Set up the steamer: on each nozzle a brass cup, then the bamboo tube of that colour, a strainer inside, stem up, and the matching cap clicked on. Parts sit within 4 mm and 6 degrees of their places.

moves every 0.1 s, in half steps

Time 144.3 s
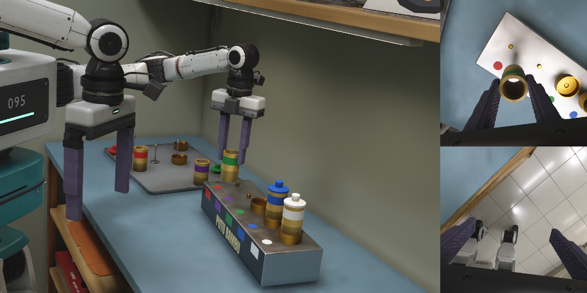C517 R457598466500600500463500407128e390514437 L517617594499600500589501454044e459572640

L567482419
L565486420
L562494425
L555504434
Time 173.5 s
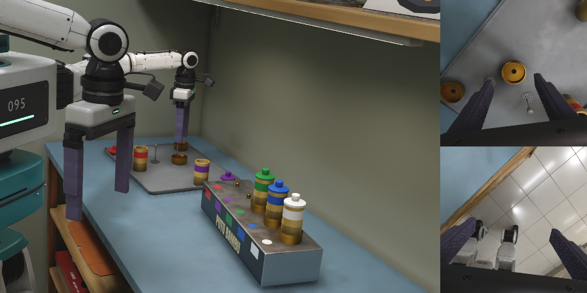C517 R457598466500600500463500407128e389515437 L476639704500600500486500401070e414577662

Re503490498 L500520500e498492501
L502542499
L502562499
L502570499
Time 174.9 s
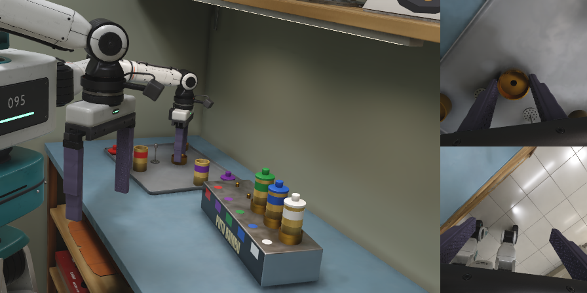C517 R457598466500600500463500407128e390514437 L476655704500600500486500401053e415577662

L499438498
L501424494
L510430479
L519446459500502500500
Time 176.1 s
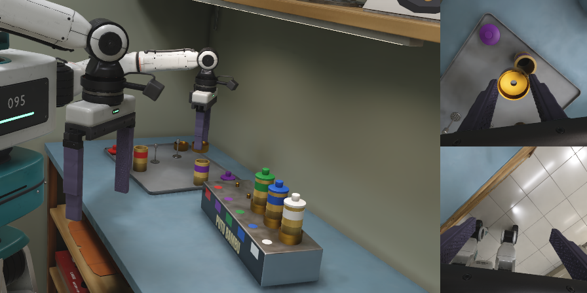C517 R457598466500600500463500407128e390514437 L495631664500600501478501402053e420575661

L546492402
L548492403499504498500
L548490403499506498500
L546490402500506500500
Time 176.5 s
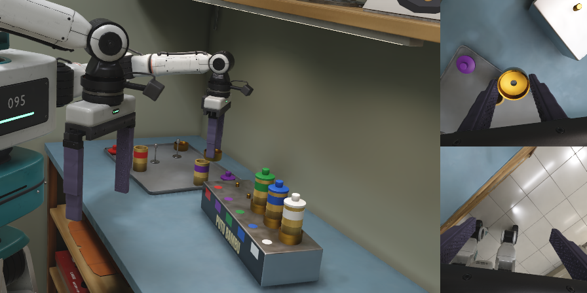C517 R457598466500600500463500407128e390514437 L505630642500600500474500403053e432575657

L546492402500506500500
L546492402500506500500
L546492402497506499500
L548492403499506498500e566492455
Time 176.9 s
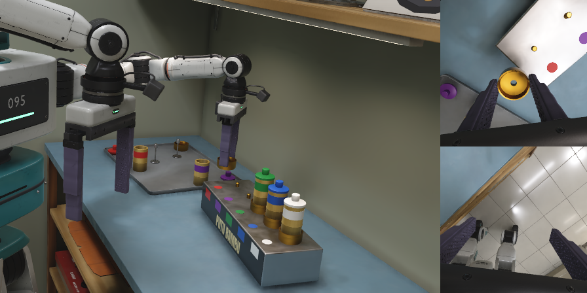C517 R457598466500600500463500407128e390514437 L514628620500600500470500405053e447575649

L548492403500506500500e567490448
L546492402500506500500e566494444
L544498408499504498500e559496444
L538504419499504498500
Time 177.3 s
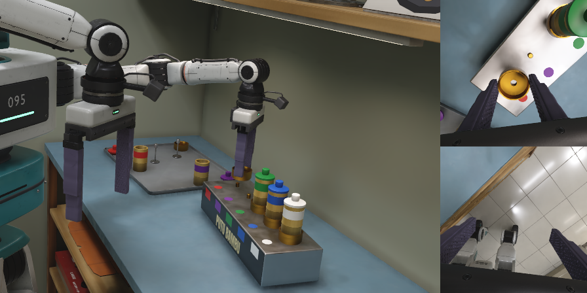C517 R457599466500600500463500407128e390514437 L524627599499600500466500406053e461573637

L530512438499504498500
L519520459
L510514482
hold
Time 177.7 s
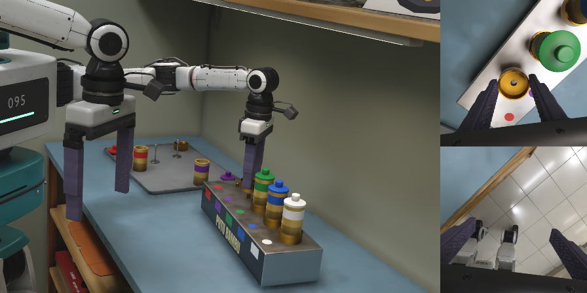C517 R457598466500600500463500407128e390514437 L529630590500600500465500406053e467574631

L500498500
hold
hold
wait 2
L498498501
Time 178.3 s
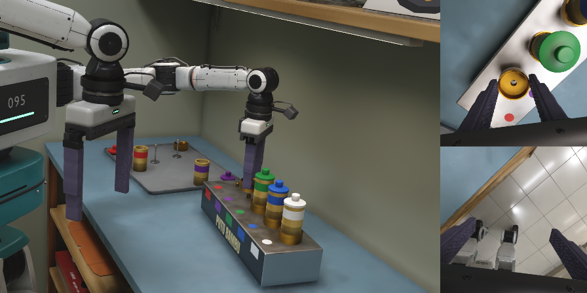C517 R457598466500600500463500407128e390514437 L529630590500600500465500406053e467574631

hold
hold
hold
L499506498
L499512498
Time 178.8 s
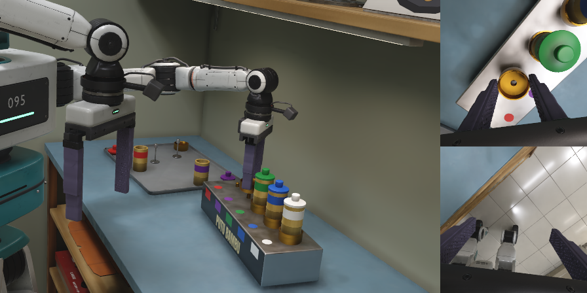C517 R457598466500600500463500407128e390514437 L528631590500600500465500406053e466574631

L498518501
L498520501
L500520500
L500516500
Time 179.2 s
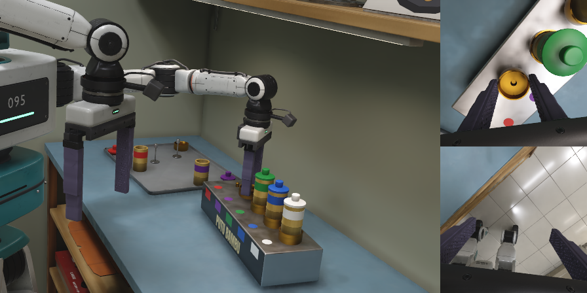C517 R457598466500600500463500407128e390514437 L528635590500600500465500406053e466576631

L500510500
hold
hold
L500500500500500500512
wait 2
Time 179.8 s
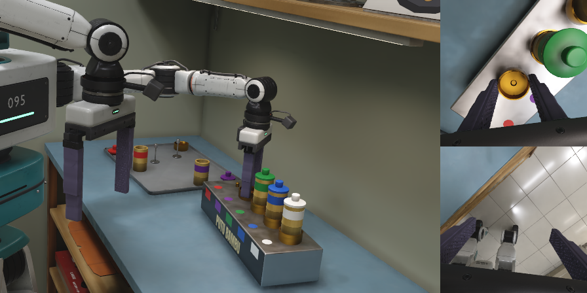C517 R457598466500600500463500407128e390514437 L528636590500600500465500406053e466576631

hold
hold
hold
L500498500
L499484503
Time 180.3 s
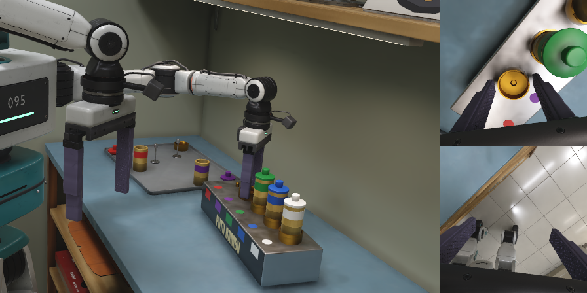C517 R457598466500600500463500407128e390514437 L528635590500600500465500406065e466576631

L497466507
L490458521
L481458538500500500496
L469474563
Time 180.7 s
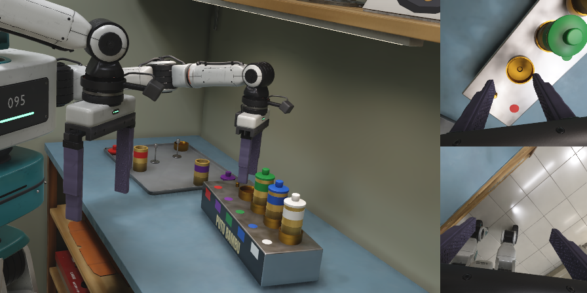C517 R457598466500600500463500407128e390514437 L525627596501600500465500406065e464574634

L460492582
L455506593
L454512596
L456516594
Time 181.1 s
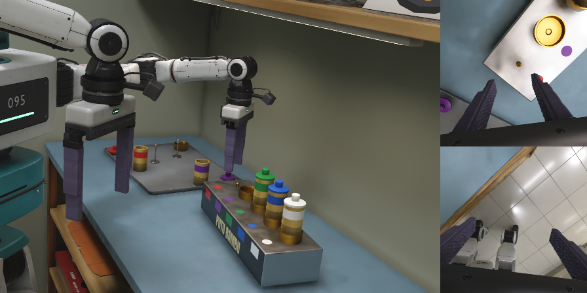C517 R457598466500600500463500407128e390514437 L516628616501600500465500406061e451575647

L455518593
L453516594
L454516596
L456516594
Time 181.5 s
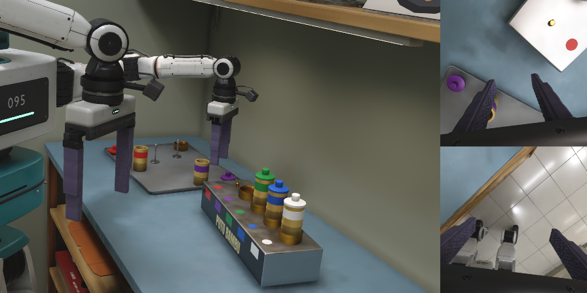C517 R457598466500600500463500407128e390514437 L506632637501600500465500406061e436575656

L455516593501500502500
L459516588e448504519
L461514580e456504513
L470510562e465504513
